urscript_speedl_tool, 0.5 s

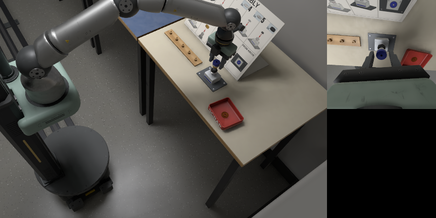R 264 918 815, 0 100 0, 68 0 -73, 44. Base. Camera 1030, 4 84 53, 100 -5 0

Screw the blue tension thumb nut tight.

speedl(in_tool([-0.001, -0.001, -0.031, 0.00, 0.00, 0.00]), a=5)
rq_move(149)
set_base([0.000, 0.000, 0.000])
